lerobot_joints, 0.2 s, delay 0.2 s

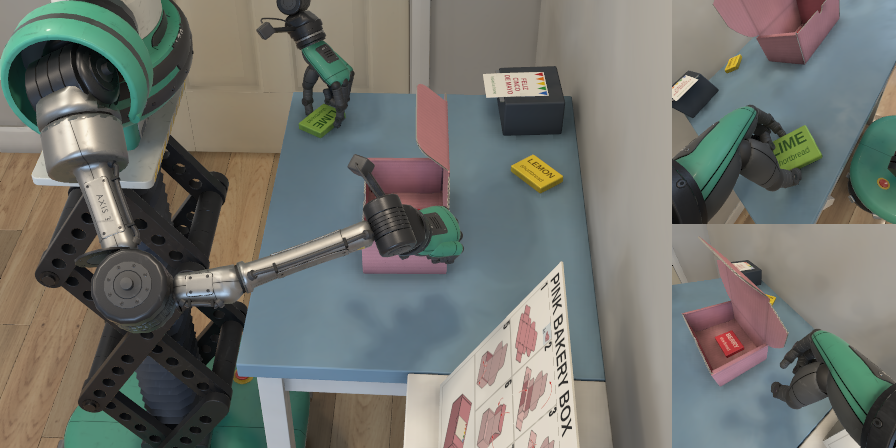R joints 28 53 -25 97 89 -68 -9, 469 -216 1004, -24 35 -90, 83 56 0, 12, tips 15 28 124, 15 66 125, 7 43 74, -10 40 66, -21 39 60. L joints -45 55 15 121 78 -44 -26, 280 287 868, -12 -18 -98, -84 55 0, 34, tips 15 -13 125, 15 -80 126, 7 -44 74, -10 -40 66, -22 -39 59. Torso joints 368. Base. Camera 493 -1341 2080, -9 73 -67, 100 8 -5
{"right_j1.pos": 27.9, "right_j2.pos": 53.0, "right_j3.pos": -25.4, "right_j4.pos": 96.6, "right_j5.pos": 88.8, "right_j6.pos": -67.6, "right_j7.pos": -8.9, "right_grip.pos": 13, "right_thumb_x.pos": 14.9, "right_thumb_y.pos": 27.7, "right_thumb_z.pos": 124.1, "right_index_x.pos": 14.9, "right_index_y.pos": 66.5, "right_index_z.pos": 125.0, "right_middle_x.pos": 6.6, "right_middle_y.pos": 43.5, "right_middle_z.pos": 73.8, "right_ring_x.pos": -9.7, "right_ring_y.pos": 40.0, "right_ring_z.pos": 66.4, "right_little_x.pos": -21.4, "right_little_y.pos": 38.6, "right_little_z.pos": 60.0, "left_j1.pos": -44.8, "left_j2.pos": 55.2, "left_j3.pos": 15.2, "left_j4.pos": 121.1, "left_j5.pos": 77.8, "left_j6.pos": -44.0, "left_j7.pos": -26.2, "left_grip.pos": 36, "left_thumb_x.pos": 15.4, "left_thumb_y.pos": -12.6, "left_thumb_z.pos": 124.6, "left_index_x.pos": 15.1, "left_index_y.pos": -79.7, "left_index_z.pos": 125.7, "left_middle_x.pos": 6.5, "left_middle_y.pos": -43.8, "left_middle_z.pos": 73.7, "left_ring_x.pos": -10.0, "left_ring_y.pos": -39.8, "left_ring_z.pos": 65.9, "left_little_x.pos": -21.6, "left_little_y.pos": -39.1, "left_little_z.pos": 59.1, "t1.pos": 368.4, "forward.pos": 0.0, "left.pos": 0.0, "turn_left.pos": 0.0}

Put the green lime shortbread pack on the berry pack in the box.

{"right_j1.pos": 27.9, "right_j2.pos": 53.0, "right_j3.pos": -25.3, "right_j4.pos": 96.6, "right_j5.pos": 88.9, "right_j6.pos": -67.6, "right_j7.pos": -8.9, "right_grip.pos": 13, "right_thumb_x.pos": 15.0, "right_thumb_y.pos": 27.6, "right_thumb_z.pos": 124.2, "right_index_x.pos": 14.6, "right_index_y.pos": 66.7, "right_index_z.pos": 125.0, "right_middle_x.pos": 6.5, "right_middle_y.pos": 43.6, "right_middle_z.pos": 73.5, "right_ring_x.pos": -10.2, "right_ring_y.pos": 40.0, "right_ring_z.pos": 66.2, "right_little_x.pos": -20.8, "right_little_y.pos": 38.7, "right_little_z.pos": 60.1, "left_j1.pos": -45.1, "left_j2.pos": 56.2, "left_j3.pos": 17.5, "left_j4.pos": 124.4, "left_j5.pos": 76.6, "left_j6.pos": -46.0, "left_j7.pos": -21.8, "left_grip.pos": 19, "left_thumb_x.pos": 15.4, "left_thumb_y.pos": -25.4, "left_thumb_z.pos": 122.4, "left_index_x.pos": 16.1, "left_index_y.pos": -66.0, "left_index_z.pos": 123.6, "left_middle_x.pos": 6.5, "left_middle_y.pos": -43.9, "left_middle_z.pos": 68.2, "left_ring_x.pos": -9.9, "left_ring_y.pos": -39.7, "left_ring_z.pos": 60.8, "left_little_x.pos": -20.5, "left_little_y.pos": -39.1, "left_little_z.pos": 56.1, "t1.pos": 368.4, "forward.pos": -0.1, "left.pos": 0.0, "turn_left.pos": 0.0}
